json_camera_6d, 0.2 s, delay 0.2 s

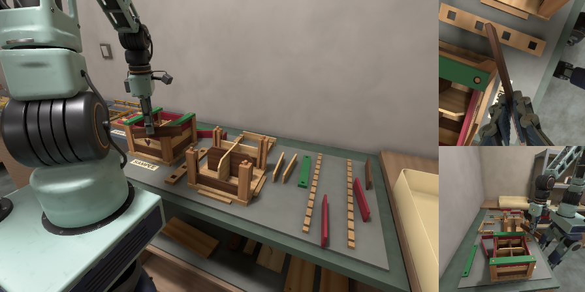R -237 -62 760, 0 87 49, 15 48 -86, 6. Base. Camera 496, -1 -88 -48
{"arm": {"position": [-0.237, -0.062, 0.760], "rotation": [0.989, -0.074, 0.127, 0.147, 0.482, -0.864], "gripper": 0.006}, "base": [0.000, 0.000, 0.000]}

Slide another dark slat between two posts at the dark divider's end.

{"arm": {"position": [-0.136, -0.084, 0.728], "rotation": [0.772, -0.307, 0.557, 0.636, 0.363, -0.681], "gripper": 0.004}, "base": [0.000, 0.000, 0.000]}
